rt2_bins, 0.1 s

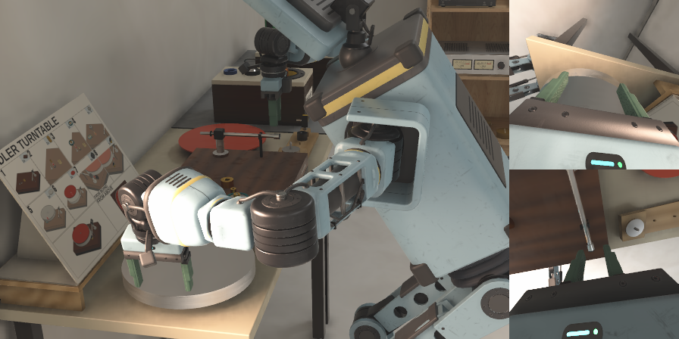R 387 -319 184, 0 0 -100, 1 -100 0, 34. L 457 390 99, 1 -22 -97, 100 2 1, 90. Base. Camera -40 1573 856, 23 -89 -39, -97 -23 -5

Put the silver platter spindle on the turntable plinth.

0 126 110 124 128 128 128 184 128 128 128 128 128 128 46 128 128 128
